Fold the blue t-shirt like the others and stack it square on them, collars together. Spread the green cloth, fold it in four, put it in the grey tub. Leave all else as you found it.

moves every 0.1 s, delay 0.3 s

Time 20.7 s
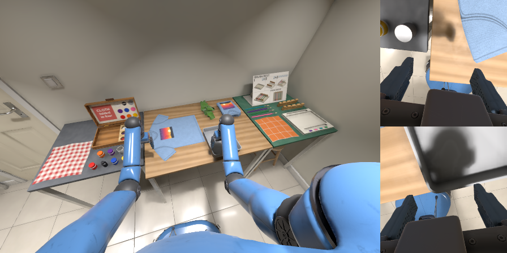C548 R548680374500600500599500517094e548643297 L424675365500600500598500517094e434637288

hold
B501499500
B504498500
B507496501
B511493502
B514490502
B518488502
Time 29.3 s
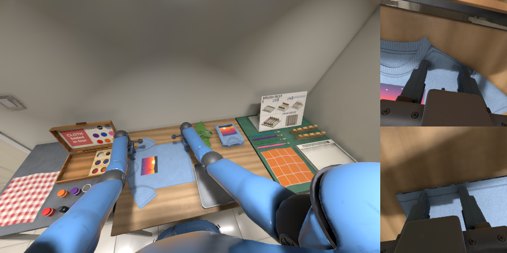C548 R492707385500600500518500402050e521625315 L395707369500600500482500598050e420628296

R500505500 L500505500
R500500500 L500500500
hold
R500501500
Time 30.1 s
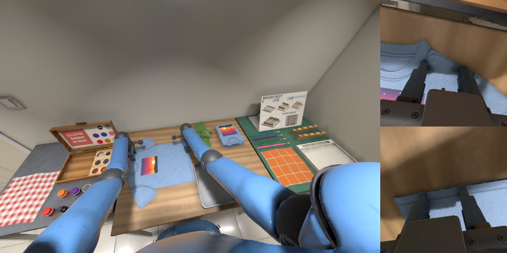C548 R491709385500600500518500402050e521624316 L395709369500600500482500598050e420627297

R500501500 L500501500
R500502500 L500502499
L500503499
hold
R500502500 L500503500
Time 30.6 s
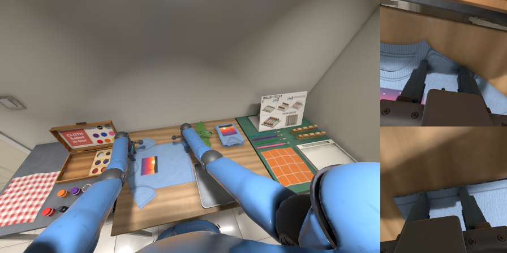C548 R491709386500600500518500402050e521624316 L395709369500600500482500598050e420627297

R500503500
L500504500
R500503499500500500495 L500504500500500500495
hold
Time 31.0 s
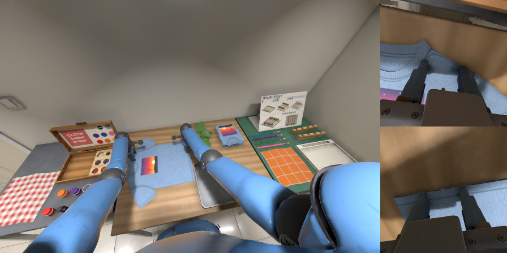C547 R491709386500600500518500402050e521624316 L394709369500600500482500598050e419626297

R500503500500500500493 L500504499500500500493
hold
hold
hold
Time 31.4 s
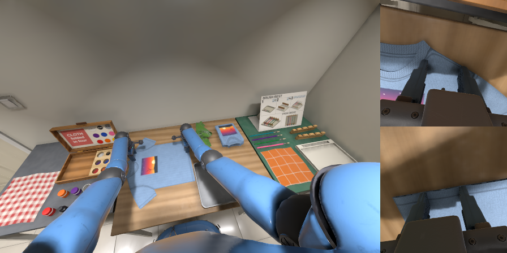C547 R491709386500600501518501402046e520624317 L394709369500600500482500598050e419626298

R500503500499500500497 L500504500500500500497
R500503500499500500505 L500504500500500500495
R500503500500500500490
hold
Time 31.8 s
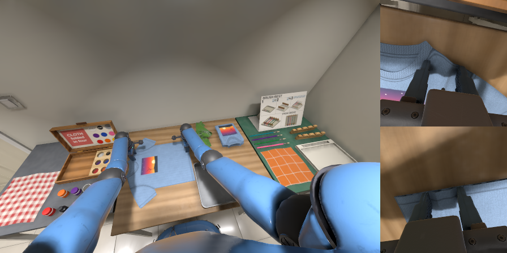C547 R491709386500600501518501402043e521624317 L394709369500600500482500598043e419626298

R501504499500500500510
hold
hold
R500503500 L500503501
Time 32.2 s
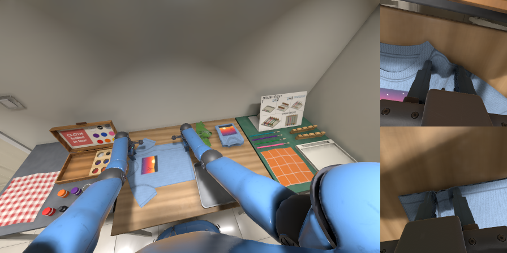C547 R491709386500600501518501402030e520624317 L394709369500600500482500598039e419626298

R500503500499500500495 L500503501500500500496
L500504500
R500504499500500500492 L500504500500500500495
hold
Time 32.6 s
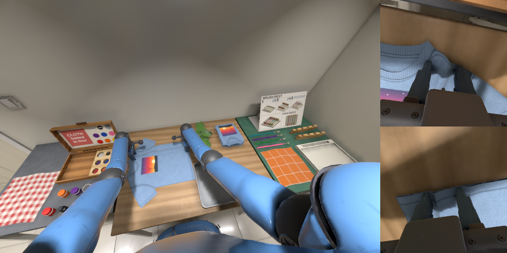C547 R491709386500600501518501402040e521624317 L394709369500600500482500598039e419626298

hold
hold
L500504500500500500496
R501503500499500500497
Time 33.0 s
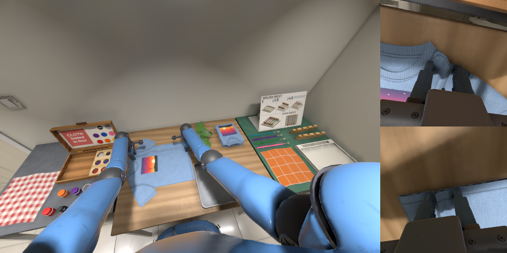C547 R491709386500600501518501402032e521624317 L394709369500600500482500598034e419626298

R501503500499500500497 L500505500
R500504500
R500504500500500500495 L500504500500500500495
hold
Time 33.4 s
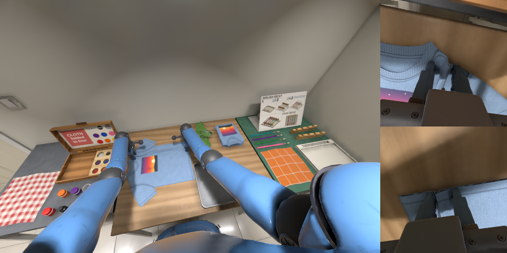C547 R491709386500600500518500402030e520624317 L394709369500600500482500598030e419626298

R501503499500500500495 L500505500500500500492
hold
R500504500499501500495 L500504499500500500497
R500504500
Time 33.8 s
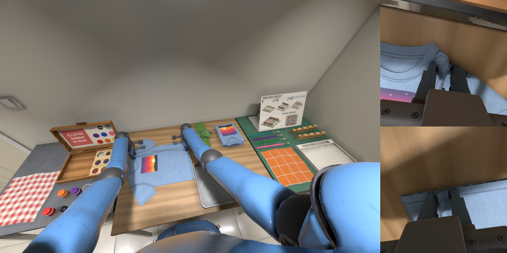C547 R491709386500600500518501402025e520624317 L394709369500600500482500598025e419626298

R500504500500500500494 L500504499500500500495
hold
R501503499 L500504500500500500496
R501503499499500500497
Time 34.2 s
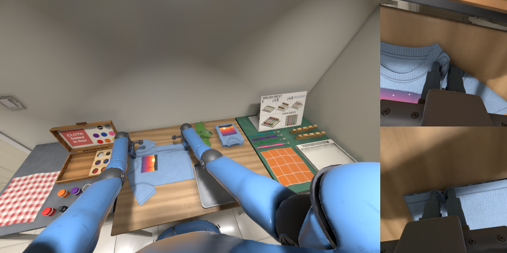C547 R491709386500600500517500402015e520624317 L394709369500600500482500598015e419626298

hold
R500504500
L500504500500500500495
L500503500
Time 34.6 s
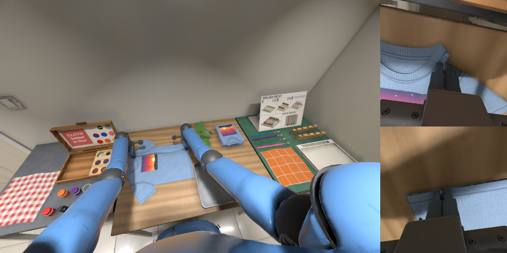C547 R491709386500600500518500402006e521624317 L394709369500600501482499598005e419627297

R500504500500500499490
L500504500
hold
R500503500
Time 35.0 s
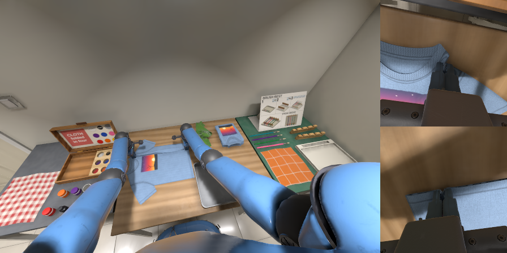C547 R491709386500600500518500402006e521624317 L394709369500600501482499598004e419627297

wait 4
R501502500 L500502500
R501500500500500501500 L500500500
R501496500501500501500 L500496501501500500500
R501491500502500500500 L499491501
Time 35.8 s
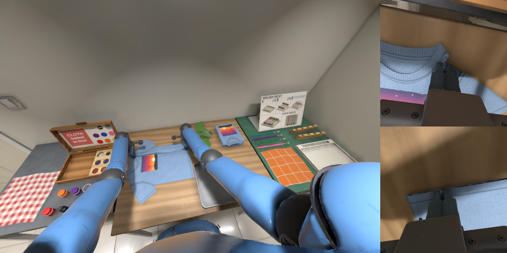C547 R491709386500600500518500402005e520624317 L394709369500600501482499598004e419627297

R501486500502500500500 L499486500502500501500
R501483500502500501500 L499482500503500501500
R501481500503500501500 L500480500503500501500
R501480501504500500500 L499480501503500500500
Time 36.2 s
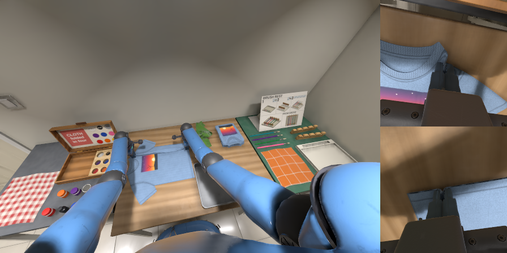C548 R492707385500600502518502402005e522627313 L395707369500600501482499598004e420628295

R500479502504500500500 L499479501504500501500
R499477502505500501500 L498477502505500501500
R500475502506500501500 L499475502506500501500
R500473502507500501500 L499473502506500501500
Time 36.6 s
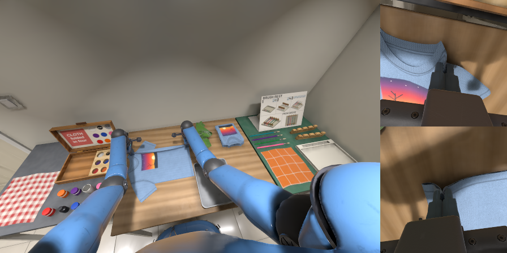C548 R492699386498600506518506402005e524632309 L394699369499600506482494598004e421632291

R499472502506500501500 L498472502506500501500
R499472502506500501500 L498471502506500502500
R499471503506500501500 L498471502506500502500
R499471503506500501500 L498471502506500501500
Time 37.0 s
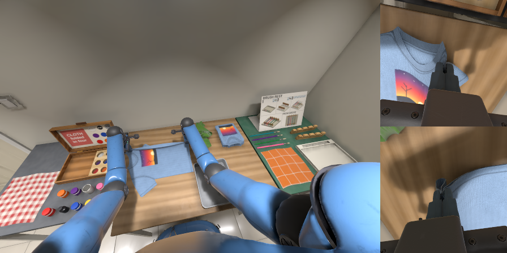C548 R492688387497599515518515403005e525635305 L394688370497599515482485597004e423636287

R499471503506500501500 L498471503507500501500
R498471503507500501500 L498471503507500501500
R498471503507500501500 L497471503506500501500
R498471504507500501500 L497471504507500501500
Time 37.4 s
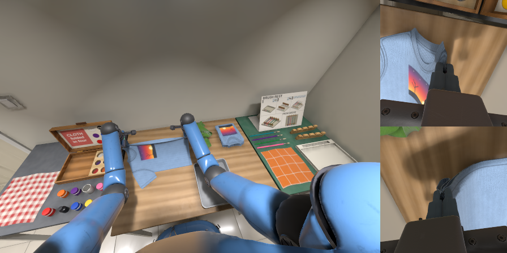C548 R491675388495597524517524405005e525637303 L393675371495597524483476595004e423637284

R498471506508500501500 L497471506508500502500
R497470507508500502500 L497470507507500502500
R496470508507500502500 L496469508507500502500
R496470508507500501500 L496470508508500501500
